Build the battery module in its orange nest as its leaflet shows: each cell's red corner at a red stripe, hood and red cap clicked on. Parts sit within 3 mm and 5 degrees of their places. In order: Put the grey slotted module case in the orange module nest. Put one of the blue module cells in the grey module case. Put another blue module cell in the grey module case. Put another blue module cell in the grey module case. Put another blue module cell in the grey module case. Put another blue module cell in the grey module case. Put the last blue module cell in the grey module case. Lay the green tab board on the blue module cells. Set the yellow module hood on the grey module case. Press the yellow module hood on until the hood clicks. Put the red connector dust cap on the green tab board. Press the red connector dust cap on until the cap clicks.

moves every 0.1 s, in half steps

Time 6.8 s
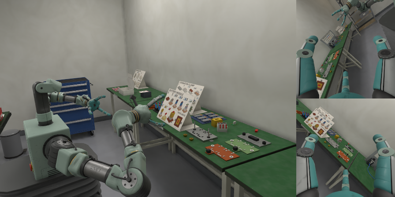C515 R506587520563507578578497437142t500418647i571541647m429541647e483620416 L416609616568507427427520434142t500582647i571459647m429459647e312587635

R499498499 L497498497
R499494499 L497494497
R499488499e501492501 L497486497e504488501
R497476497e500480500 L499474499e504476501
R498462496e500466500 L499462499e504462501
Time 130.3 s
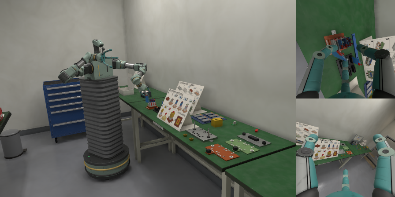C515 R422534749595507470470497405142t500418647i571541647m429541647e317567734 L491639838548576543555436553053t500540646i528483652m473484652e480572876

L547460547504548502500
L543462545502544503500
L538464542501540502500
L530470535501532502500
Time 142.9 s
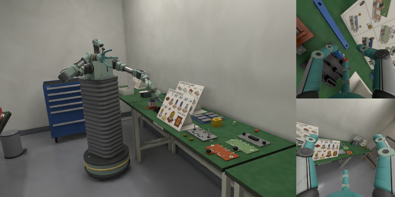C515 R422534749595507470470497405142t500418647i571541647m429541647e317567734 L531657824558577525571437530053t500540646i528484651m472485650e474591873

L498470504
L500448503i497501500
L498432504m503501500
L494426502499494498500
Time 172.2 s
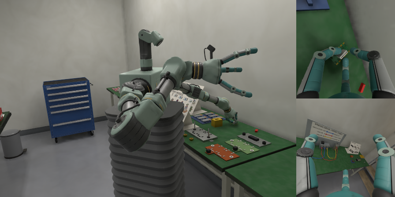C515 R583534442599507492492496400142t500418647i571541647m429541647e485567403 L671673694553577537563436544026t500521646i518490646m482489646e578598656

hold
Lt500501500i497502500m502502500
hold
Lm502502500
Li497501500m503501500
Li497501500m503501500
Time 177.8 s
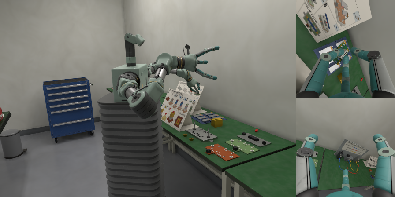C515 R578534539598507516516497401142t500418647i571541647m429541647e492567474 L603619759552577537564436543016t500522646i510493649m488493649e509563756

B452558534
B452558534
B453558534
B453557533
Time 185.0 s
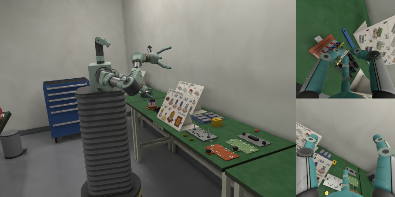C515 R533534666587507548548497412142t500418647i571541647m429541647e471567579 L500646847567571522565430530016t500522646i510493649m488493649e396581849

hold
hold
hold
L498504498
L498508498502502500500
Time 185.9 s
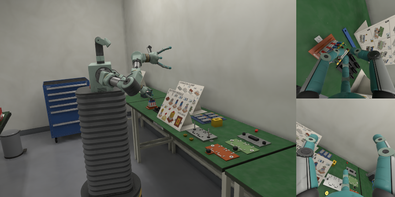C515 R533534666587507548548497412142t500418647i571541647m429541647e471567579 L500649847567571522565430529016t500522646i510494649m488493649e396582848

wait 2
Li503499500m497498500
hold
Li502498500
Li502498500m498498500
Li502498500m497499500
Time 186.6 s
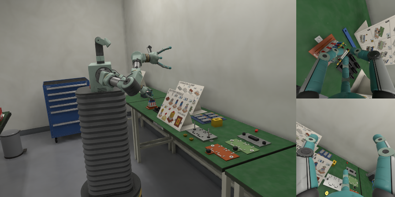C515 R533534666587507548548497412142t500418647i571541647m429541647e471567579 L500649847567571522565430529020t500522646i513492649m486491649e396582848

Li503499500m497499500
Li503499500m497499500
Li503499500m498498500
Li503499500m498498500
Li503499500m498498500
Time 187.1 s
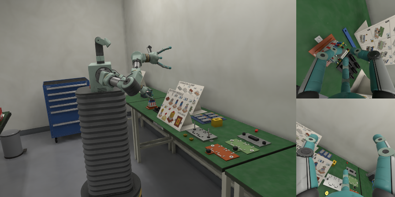C515 R533534666587507548548497412142t500418647i571541647m429541647e471567579 L500649847567571522565430529026t500522646i517490649m482489649e396582848

Li503499500m497499500
Li502498499
Li502498499m497499499
Li502498499
L498488498i501500499m501500498
L498472498
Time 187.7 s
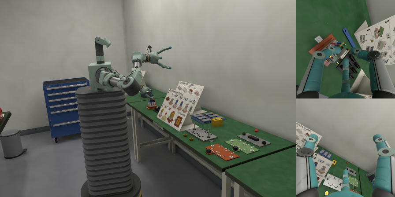C515 R533534666587507548548497412142t500418647i571541647m429541647e471567579 L500648847567571522565430529031t500522646i520488647m479488648e396582848

L498450502500498500500
L497428506498494500500
L493410517498486502500
L488400532496474501500
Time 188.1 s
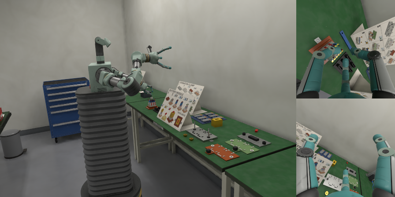C515 R533534666587507548548497412142t500418647i571541647m429541647e471567579 L500639848566571524564430531030t500522646i520489647m480488647e395576849

L484400548495464503500
L481408560493458503500
L480416568494456501500
L479426575496454501500
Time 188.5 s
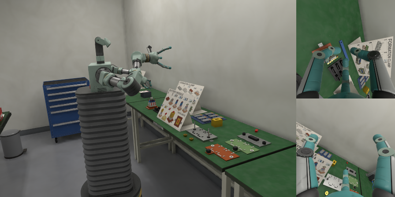C515 R533534666587507548548497412142t500418647i571541647m429541647e471567579 L498624857559573535557432547030t500522646i520489647m480488647e394570850

L478436579496454499500
L477448583496454499500
L477458583496458497500
L478468579499462496500
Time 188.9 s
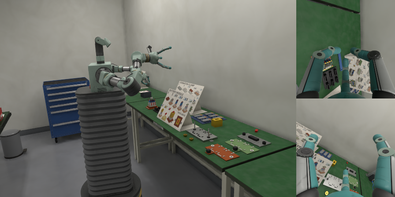C515 R533534666587507548548497412142t500418647i571541647m429541647e471567579 L494614873547574548540433563030t500522646i520489647m480488647e395568851

L482478568499468496500
L484484554500476498500
L490488535500484498500
hold
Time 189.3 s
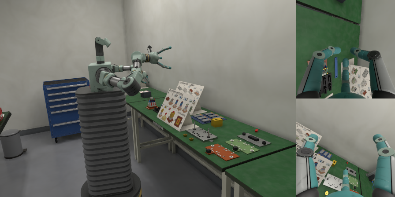C515 R533534666587507548548497412142t500418647i571541647m429541647e471567579 L491612882542573554531433568030t500522646i520489647m480488647e396569851

hold
hold
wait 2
B502498499
B506493496
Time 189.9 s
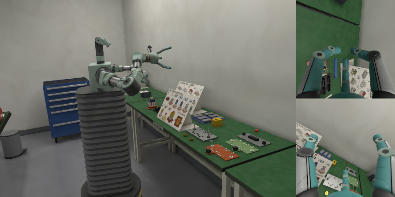C515 R533534666588507548548496412142t500418647i571541647m429541647e472567579 L491612882542573554530433568030t500522646i520489647m480488647e396569850

B510488493
B513483491
L503494492 B517478488
B522474486
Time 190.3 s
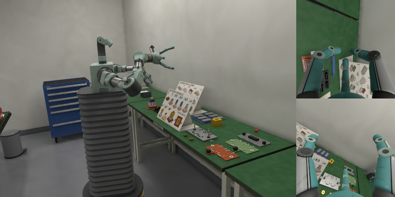C515 R538534657589507545546496411142t500418647i571541647m429541647e474567571 L503612874543573553532433567030t500522646i520489647m480488647e407569844

B525470483
B528465481
B531461479
B534457477
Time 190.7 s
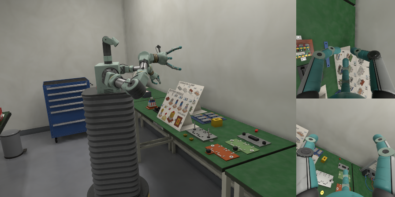C515 R549534637591507541541496409142t500418647i571541647m429541647e481567555 L526612856546573550536433565030t500522646i520489647m480488647e429569831

B536454475
B539451473
B541448472
B543446470
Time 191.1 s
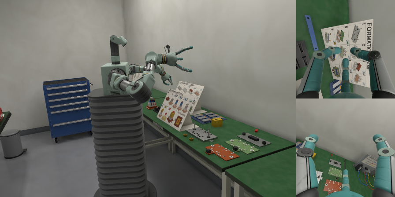C515 R563534607594507533534496406142t500418647i571541647m429541647e488567531 L557612827550573547541433562030t500522646i520489647m480488647e458569811

B544444469
B545443469
B546442469
B546441468
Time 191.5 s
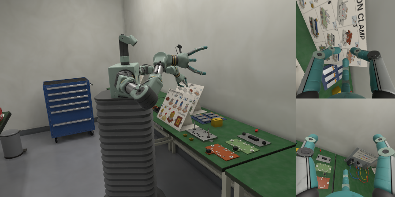C515 R576534571597507525525497403142t500418647i571541647m429541647e495567502 L590612791554573542546433558030t500522646i520489647m480488647e490569784

B546440468
B546441468
B545442468
B544444469
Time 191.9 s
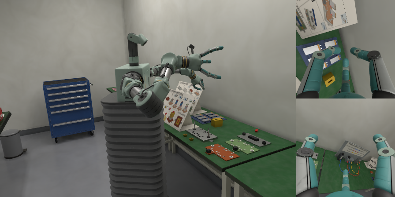C515 R586534533599507515515497401142t500418647i571541647m429541647e498567472 L621612750557573537552433553030t500522646i520489647m480488647e520569753

B543445470
B542447471
B540450473
B538453475
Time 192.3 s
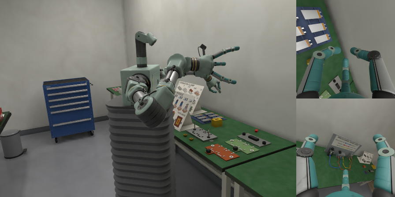C515 R592534498600507507507497400142t500418647i571541647m429541647e499567445 L645612711560573532556433549030t500522646i520489647m480488647e545568723

B535456476
B532459477
B529463480
B526467482
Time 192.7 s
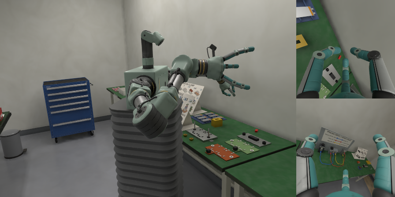C515 R594534472600507501501497400142t500418647i571541647m429541647e498567423 L660612682562573528559433545030t500522646i520489647m480488647e562568698

B523472485
B520476487
B516481490
B511486492
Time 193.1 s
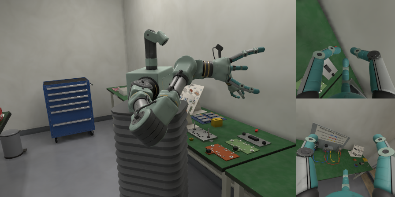C515 R594534453600507496496497400142t500418647i571541647m429541647e497567410 L670612659563573525561433542030t500522646i520489647m480488647e572568682

B507491495
hold
hold
hold
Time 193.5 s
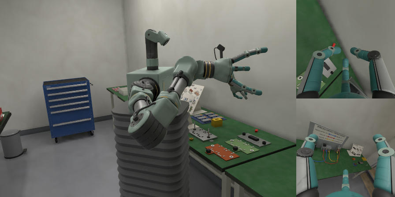C515 R594534449600507495495497400142t500418647i571541647m429541647e496567408 L672611655564573525561433542030t500522646i520489647m480488647e574568678

hold
hold
hold
hold
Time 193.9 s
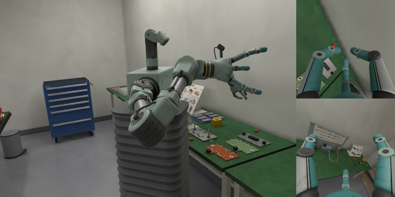C515 R595534450600507495495496400142t500418647i571541647m429541647e497567408 L672612656564573524561433542030t500522646i520489647m480488647e574569678

hold
hold
hold
hold
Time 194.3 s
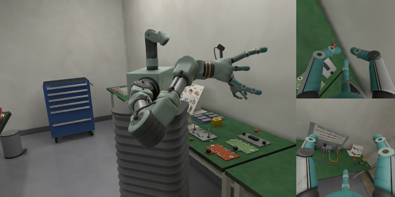C515 R594534450600507495495497400142t500418647i571541647m429541647e497567408 L672612656564573524561433542030t500522646i520489647m480488647e574569678

hold
hold
L490500506498494501500t500503501i502499500m498499500
L482504514497488503500t500511501i509494500m491495500
L470510523494478507500t500519501i516490500m484491500
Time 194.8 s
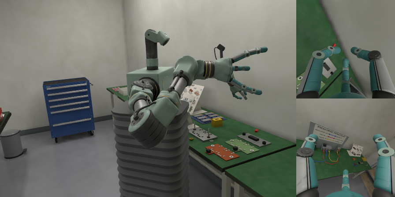C515 R594534450600507495495497400142t500418647i571541647m429541647e497567408 L671612656563574525560434544036t500526647i522487647m478487647e574568679

L464514529491470510500t500524500i521487500m478488500
L464520534490464513500t500526499i524486499m476486499
L467524537488458513500t500520499i518490499m481489499
L470530538491456514500
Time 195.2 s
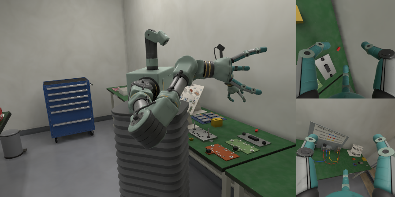C515 R594534450600507495495497400142t500418647i571541647m429541647e497567408 L666616662552579532555440558095t500556647i547472647m452473647e574568679

L470532538491454514500m495497500
L467536537493454514500t500501500i502499500
L465538536494452513500
L462540534498452512500
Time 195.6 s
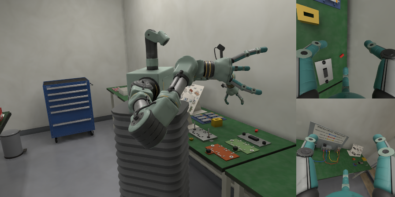C515 R594534450600507495495497400142t500418647i571541647m429541647e497567408 L660622668536584540542447574105t500560647i552470646m447470647e576571677

L461542533500452511500
L461544531501452508500
L461548531503452507500
L458550530506452509500
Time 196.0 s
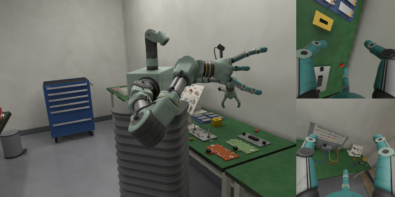C515 R594534450600507495495497400142t500418647i571541647m429541647e497567408 L654630674520586547523449583105t500560647i552470646m447470647e578575675

L457554528507452508500
L455556527511452506500
L452560525513452506500
L449562524515454505500
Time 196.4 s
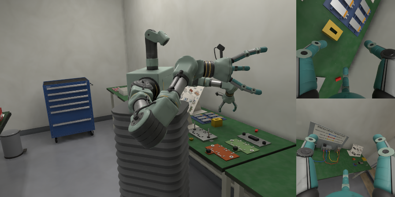C515 R594534450600507495495497400142t500418647i571541647m429541647e497567408 L647638678504584554504446584105t500560647i552470646m447470647e580580673

L451564522515456505500
L452560519517460504500
L457554515516464502500
L464544512513472501500
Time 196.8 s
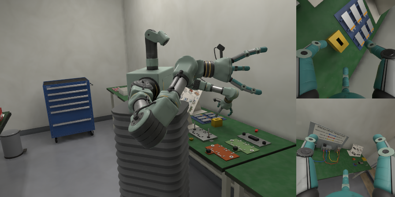C515 R594534450600507495495497400142t500418647i571541647m429541647e497567408 L638650683486578561484438577105t500560647i552470646m447470647e582586670

L473532508509480501500
L483518505507488502500
hold
hold
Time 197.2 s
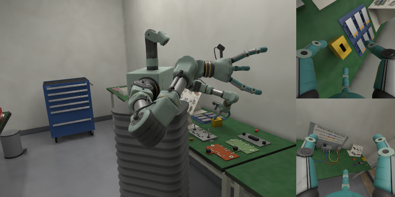C515 R594534450600507495495497400142t500418647i571541647m429541647e497567408 L635655684480575563477434572105t500560647i552470646m447470647e582589668

hold
hold
L494510513
L491524525497502499500
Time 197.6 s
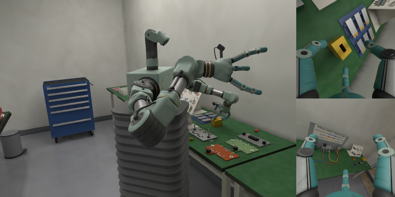C515 R594534450600507495495497400142t500418647i571541647m429541647e497567408 L635656685480575563477434572105t500560647i552470646m447470647e583589668

L485540538497504499500
L483548543
L485546543
L488538535
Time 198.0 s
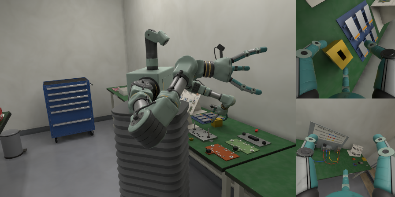C515 R594534450600507495495497400142t500418647i571541647m429541647e497567408 L633662691481576562478435573105t500560647i552470646m447470647e580591669

L492524523
hold
hold
hold
L496496500
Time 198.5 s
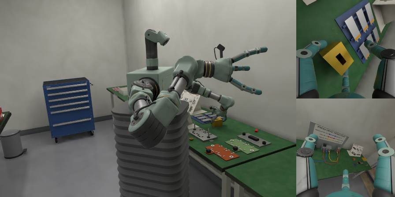C515 R594534450600507495495497400142t500418647i571541647m429541647e497567408 L632666694481576562478435573105t500560647i552470646m447470647e580592669

hold
Lt500501500i491505500m509505500
Li494504501m507504501
Li497502502m503502502
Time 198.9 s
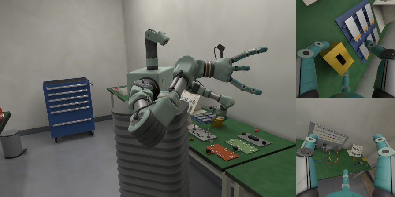C515 R594534450600507495495497400142t500418647i571541647m429541647e497567408 L632666694481576562478435573096t500561647i546473647m453473647e580592669

Lt500501500i497502502m503502502
Li497502502m503502502
Li497502502m503502502
Li497502502m503502502
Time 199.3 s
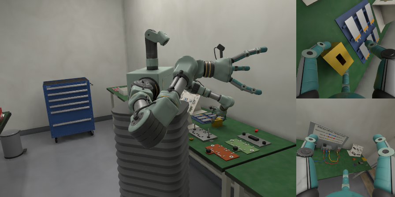C515 R594534450600507495495497400142t500418647i571541647m429541647e497567408 L632666694481576562478435573093t500562647i544475650m455474650e580592669

Li497502502m504502501
Li495502501m506503501
Li494503501m506503501
Li493503500m507503500
hold
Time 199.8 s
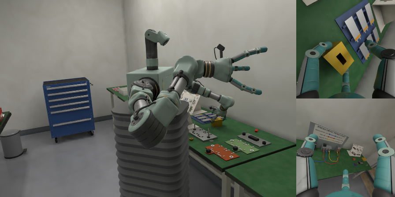C515 R594534450600507495495497400142t500418647i571541647m429541647e497567408 L632666694481576562478435573090t500562647i542477651m458477651e580592669

hold
Li493501500m506501500
L497494499
L497478499
L498458501
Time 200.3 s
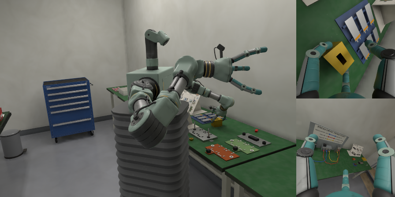C515 R594534450600507495495497400142t500418647i571541647m429541647e497567408 L632665694481576562478435573089t500562647i542477651m458477651e580591669

L502434516500504500500
L507416534500508500500
L513402555500514500500
L517394569500518500500
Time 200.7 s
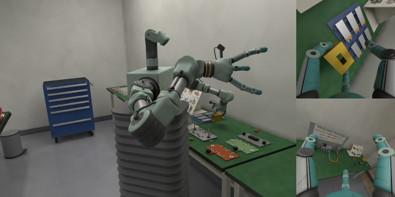C515 R594534450600507495495497400142t500418647i571541647m429541647e497567408 L633654698484576563481435574089t500562647i542477651m458477651e578584673

L518388577500522500500
L516382578500524500500
L514378572500526500500
L511374565500526500500
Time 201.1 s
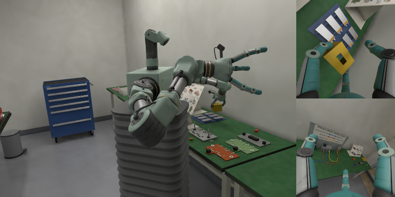C515 R594534450600507495495496400142t500418647i571541647m429541647e497567408 L637638709491576564490435575089t500562647i542477651m458477651e574572678

L506380553502526499500
L502390542502524499500
L499412530502520499500
L497434520500514500500
